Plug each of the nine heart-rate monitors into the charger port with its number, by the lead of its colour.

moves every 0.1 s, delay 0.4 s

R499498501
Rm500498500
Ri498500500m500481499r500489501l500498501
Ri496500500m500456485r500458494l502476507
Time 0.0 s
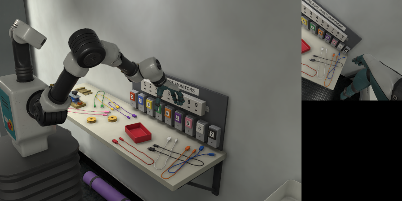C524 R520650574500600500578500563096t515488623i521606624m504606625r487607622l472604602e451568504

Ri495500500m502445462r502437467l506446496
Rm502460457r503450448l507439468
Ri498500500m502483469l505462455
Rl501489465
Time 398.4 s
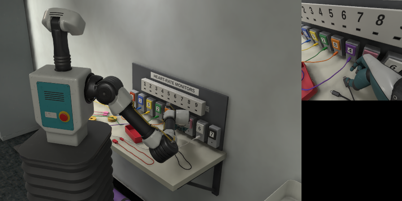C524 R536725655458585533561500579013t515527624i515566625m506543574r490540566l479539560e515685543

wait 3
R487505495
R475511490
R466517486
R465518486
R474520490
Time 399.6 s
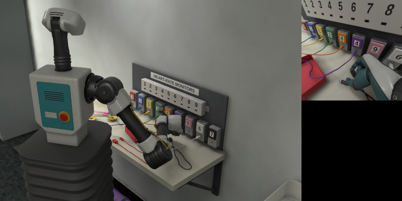C524 R525732650458585533562500579013t515527624i515566625m506543574r490540566l479539560e508690537

hold
R499499500
hold
Rt499500500
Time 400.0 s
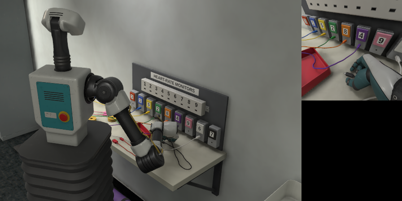C524 R521740649458585533561500579013t515527624i515566625m506543574r490540566l479539560e501694537

Rt499505500i500495500
R499498501
Ri501495500
R499498501t500504500i501495500
Rt500504500i500495500
Rt500504500i500495500
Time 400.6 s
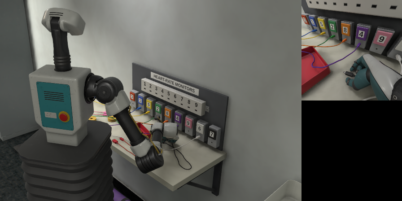C524 R521740649458585533561500579012t515528624i515565625m506543574r490540566l479539560e501694537

Rt500502500
Rt501511497i502488496m500500499r500500499l500500499
Rt502523491i504478490m500500497r500500497l500500497
Rt504531485i506470484
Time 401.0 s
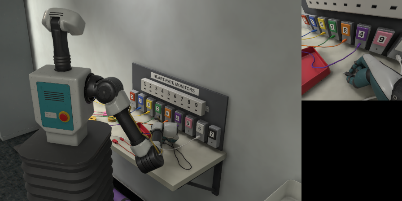C524 R521740649458585533561500579003t515533624i516559626m506543574r490540566l479539560e501694537

Rm500500497r500500497l501500497
Rt506531485i504470483m500500497r500500497l501501498
Ri505470484m500500497l501501498
Rm500500497r500500497l500500498
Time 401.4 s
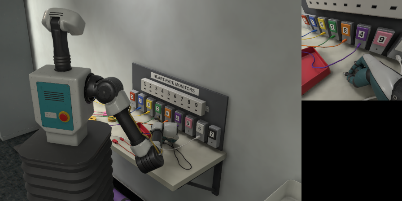C524 R521740649458585533561500579000t515535624i517556625m506543573r490540565l479539559e501694537

hold
R499496501m500500497r500501497l500500498
R497486504500499499500
R493473508t508531486m500500497l500501498
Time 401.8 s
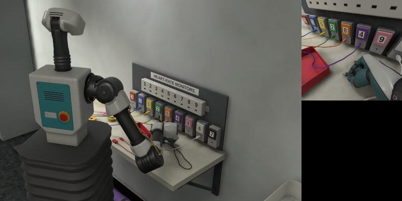C524 R521740649458585533561500579000t513536624i517556625m506544569r490540561l479540555e501694537

R489460513502498499500r499501498
R486452516503498499500
R481448518505499501500m500501498r500501499l500501499
R477450520506500505500
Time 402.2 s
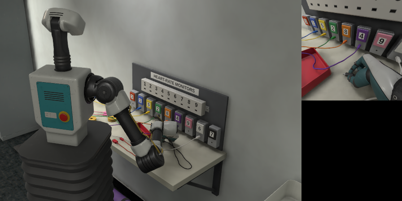C524 R520737650458585533561499579000t513536624i517556625m506544566r490541558l479540553e501694537

R473451522508501509500
R471455523509501512500
R469457523510502515500
R468460523510502517500
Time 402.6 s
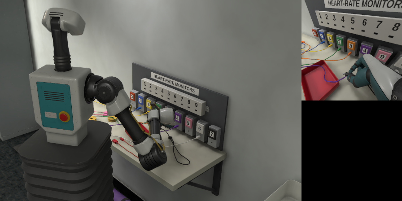C524 R516721655458584535560496580000t514536624i517556625m506544564r490542556l478541552e504693540

R469462522510502517500
R471461521510502518500
R474460519511502517500
R476456518512501517500
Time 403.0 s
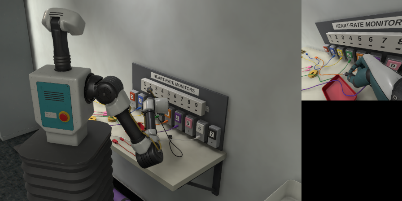C524 R503701666445569547562496578000t514536624i517556625m506545563r490542556l478542551e501696548

R481453516513502515500t508531485r499501500
R485448514515503514500
R491445510516505512500
R496444506517506510500
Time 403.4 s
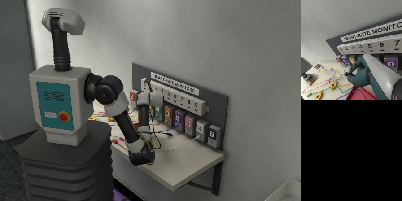C524 R493686673434550556565500576000t514536624i517556625m506545563r490542556l478542551e492701557

R502443503517507508500
R506444500517508506500
R510446497517510504500
R514450494517512502500
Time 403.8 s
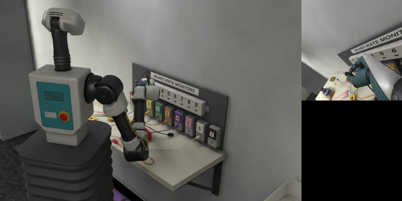C524 R487663680430521568569497572000t516536624i516556625m506545563r490543556l478542551e486703566

R516452491516514500500
R517454489515515499500
R518457487513516497500
R519460486511516495500
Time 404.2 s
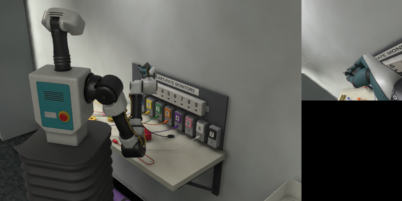C524 R491640680438499578578486562000t518536624i516556625m506545563r490543556l478542551e483702572

R519463484509518494500t503531485
R519466483508518494500
R517469483507519494500
R517470483506519494500
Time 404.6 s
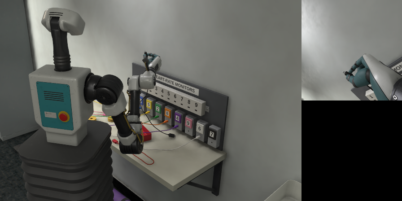C524 R499622676454484588587474541000t518536624i516556625m506545563r490543556l478542551e480701578

R517472482505520494500
R516474481504519495500
R514477482504518496500
R511479483504516496500t502531486
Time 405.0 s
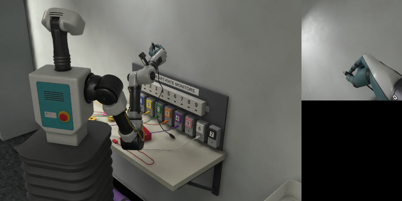C524 R508609669476478594592463515000t518536624i516556625m506545563r490543556l478542551e481699584

R509482485503514497500
R507485487503512498500
R503490492502508498500
R500495497
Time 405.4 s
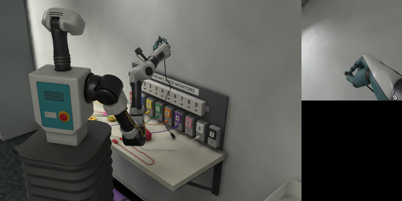C524 R515600663496474597590457492000t518536624i516556625m506545563r490543556l478542551e483697588

hold
hold
hold
hold
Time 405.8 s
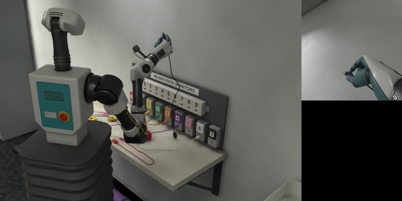C524 R519595658511471595585454476000t517536624i516556625m506545563r490543556l478542551e484695591

hold
R497499499
hold
hold
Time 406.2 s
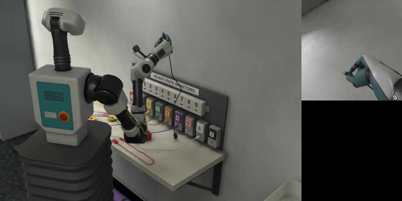C524 R519595658511470595585454475000t517536624i516556625m506545563r490543556l478542551e485695591

hold
Rt502531485
R498498500
hold
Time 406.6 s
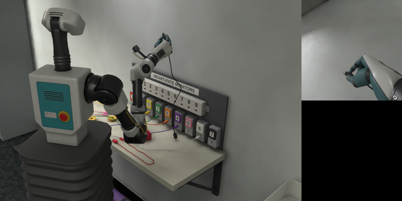C524 R519595657511470595585454476000t517536624i516556625m506545563r490543556l478542551e484695591

R499498500500501501500
R500498500
R501497501500501501500
R502497501500501501500
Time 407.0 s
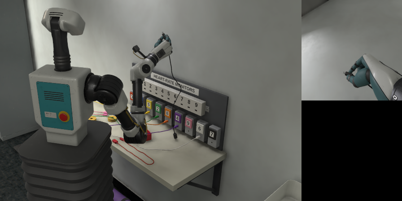C524 R519595657511470595585454476000t516536624i516556625m506545563r490543556l478542551e484695591

R503497500500502501500
R504497500499502502500
R505496501499503502500
R505496502500503503500
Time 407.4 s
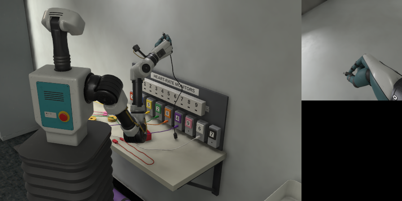C524 R520595658513471595586455475000t515536624i516556625m506545563r490543556l478542551e484695592

R506496502500503503500
R507495501500503503500
R508493501500504503500
R509492501500504504500
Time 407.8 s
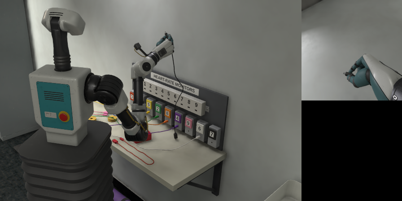C524 R522594658516472595586457473000t514536624i516556625m506545563r490543556l478542551e485693593

R509490502501504505500
R509487500502504505500
R509484499503504505500
R508482497505504506500
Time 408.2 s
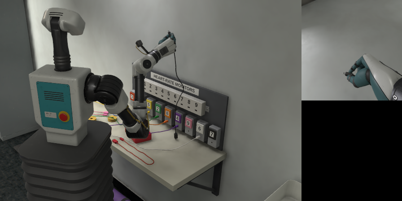C524 R527593659522473594586461468000t514536624i516556625m506545563r490543556l478542551e486691596

R506481495506504507500
R504480491507504508500
R503479488508504508500
R501480484509505509500
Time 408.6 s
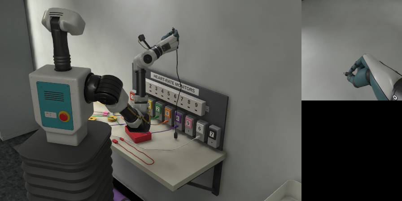C524 R531588659529472591587469462000t514536624i516556625m506545563r490543556l478542551e488687602

R500481481510505509500
R499481478511505510500
R498482475512505510500t506530486
R496483471513506510500
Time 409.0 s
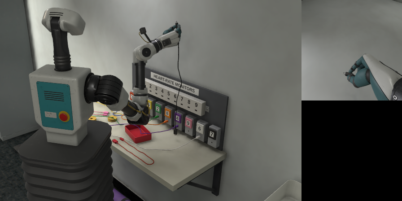C524 R534580656538466586588482455000t514536624i516556625m506545563r490543556l478542551e487680610

R494484468514507510500
R492486466514507510500
R491488463515508510500
R490492460515509509500
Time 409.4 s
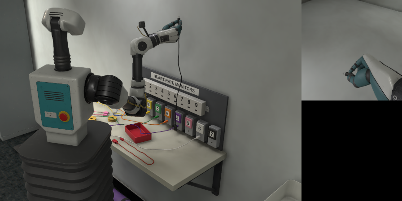C524 R535574646549459577585502448000t514536624i516556625m506545563r490543556l478542551e484673618

R490495457515509509500
R489499457515510508500
R489502457515511508500
R489507459513512508500
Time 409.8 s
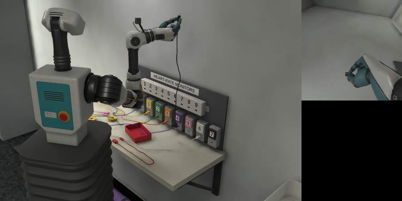C524 R533569632562453562577525442000t514536624i516556625m506545563r490543556l478542551e479665625

R489510462512512509500
R489513465511512508500
R490514468510512508500
R490515471508512507500t507530486
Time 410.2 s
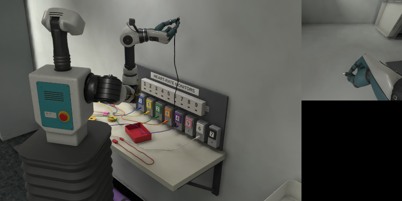C524 R529569614575450543565545439000t514536624i516556625m506545563r490543556l478542551e475659629

R491516475507512507500
R492517478506511507500
R492517481505510507500
R493516484504508506500
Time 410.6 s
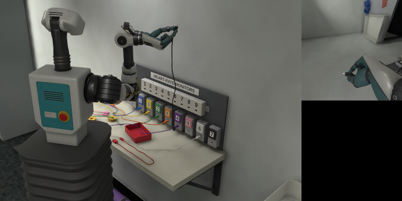C524 R526575600586454523549561437000t514536624i516556625m506545563r490543556l478542551e474657630

R494516487503507505500
R494515491502506505500
R495515494501506505500
R496514496500505505500
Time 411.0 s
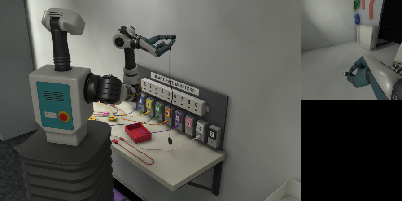C524 R524583591592462506533569436000t515536624i516556625m506545563r490543556l478542551e477658629

R497512498500503504500
R497509499500502503500
R497506500500501502500
R497503500500501502500
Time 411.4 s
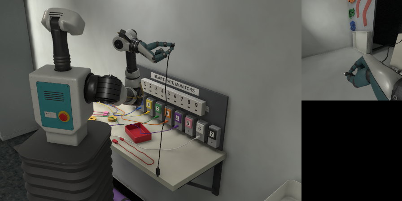C524 R522590588595468497523573435000t515536624i516556625m506545563r490543556l478542551e479662627

R498502500
hold
hold
hold
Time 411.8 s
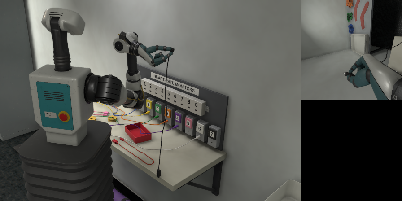C524 R522594587596472495518574435000t515536624i516556625m506545563r490543556l478542551e480665625

hold
R497480499
R497464499
R498468499
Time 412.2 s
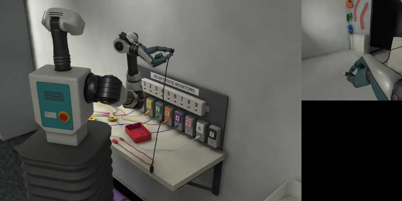C524 R522595587596473495517574435000t515536624i516556625m506545563r490543556l478542551e480665624

R498488500
R499513499
R499530499
R499529499
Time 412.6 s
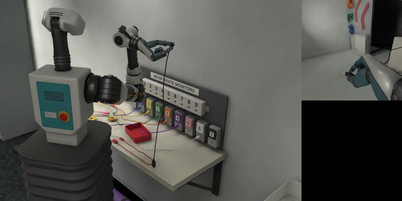C524 R522587587596473495517574435000t515536624i516556625m506545563r490543556l478542551e481658628

R498517499
R497505499
hold
hold
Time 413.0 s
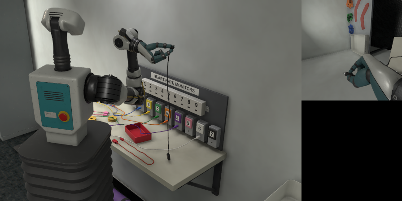C524 R522593587596473495517574435000t515536624i516556625m506545563r490543556l478542551e481661626

hold
hold
hold
hold
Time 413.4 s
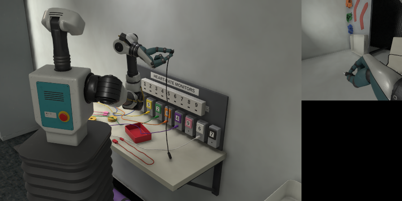C524 R522596587596473495517574435000t515536624i516556625m506545563r490543556l478542551e480666624

R498499499499500500500
R498503499496502500500
R499508498493504499500
R500510498491505499500
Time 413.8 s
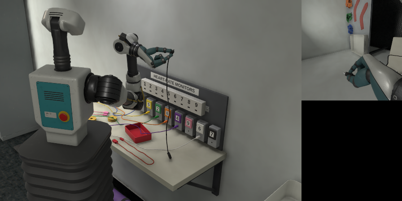C524 R522596587596473495517574435000t515536624i516556625m506545563r490543556l478542551e480666624

R500511498491505499500
R499512498489505499500
R498514497487506498500
R499515498485506498500
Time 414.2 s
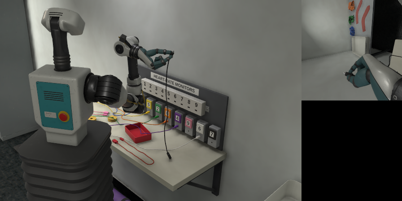C524 R522598587596472493516569429000t515536624i516556625m506545563r490543556l478542551e481670621

R499517499483505498500
R500517499482504498500
R500518500482504498500
R501519501481503498500
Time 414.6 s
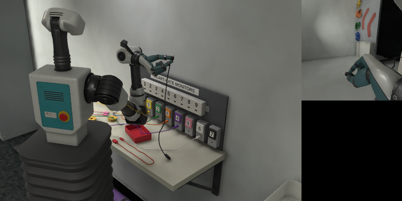C524 R522604586594469491511556418000t515536624i516556625m506545563r490543556l478542551e485680611

R501520503480502499500
R502520503480501500500
R503520504480500500500
R504521504480499501500
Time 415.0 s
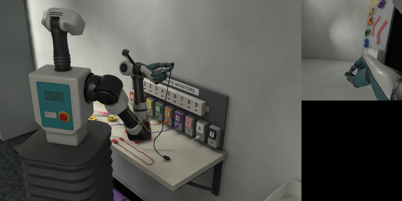C524 R523611586593464494507534406000t515536624i516556625m506545563r490543556l478542551e488693593

R504521504480498502500
R505522504480498503500
R506523504481497503500
R507525503481497504500t507531486
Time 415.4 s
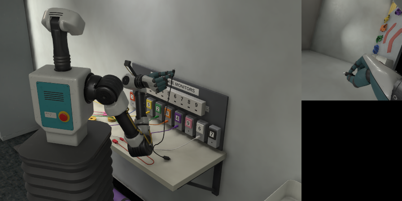C524 R524620588593463503506506400000t515536624i516556625m506545563r490543556l478542551e491700571

R507526503481497504500
R508526502481497505500
R509527502481497506500
R510528501481497507500
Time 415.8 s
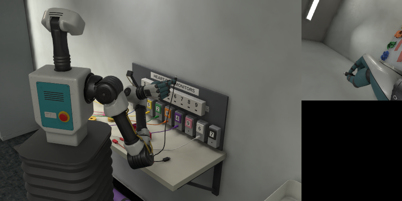C524 R527629589594468514509483402000t515536624i516556625m506545563r490543556l478542551e491701551

R511529501481497507500
R513531502481497507500t502530486
R516532503481497508500
R519534504482498508500
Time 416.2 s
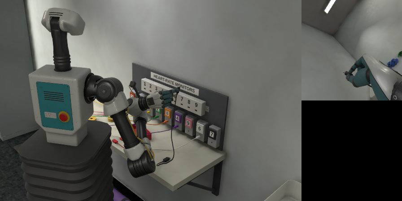C524 R531642590595482526516456412000t519536624i516556625m506545563r490543556l478542551e493697533

R522536505482498509500
R527540507484499511500
R530541508486500513500t500530485
R531541510491501516500
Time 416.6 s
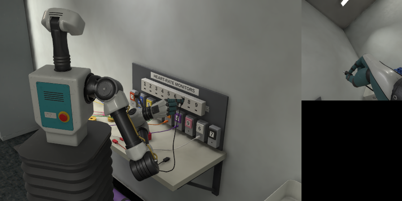C524 R536654591595497532524439425000t519536624i516556625m506545563r490543556l478542551e496690519

R530540513495501518500
R526538516499501519500
R521537517502501520500
R517535518504501520500
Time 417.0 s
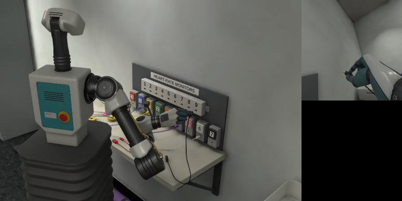C524 R549673593592521532537428441000t518536624i516556625m506545563r490543556l478542551e501684514

R514534520505502520500
R513534521505502520500t501530486i507469483
R513535521505502520500
R513535522505502519500
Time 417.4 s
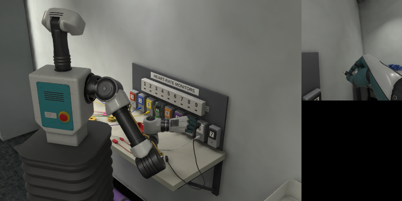C524 R559690598584545531554440441000t518536624i516556625m506545563r490543556l478542551e502686519

R513535522505503519500
R513535523505504520500
R514534522504504520500
R513532521504504519500
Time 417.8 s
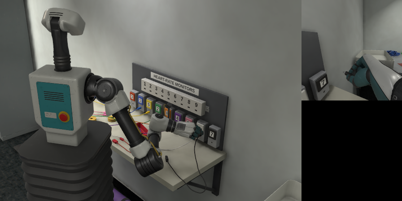C524 R565705606570563533565461435000t517536624i516556625m506545563r490543556l478542551e500692528

R512528518503504517500
R510523515503504514500
R507517512503503511500t501530486
R503509507502502506500
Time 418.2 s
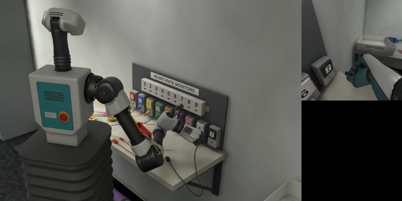C524 R570720615553578534569483430000t517536624i516556625m506545563r490543556l478542551e501695540

hold
hold
hold
hold
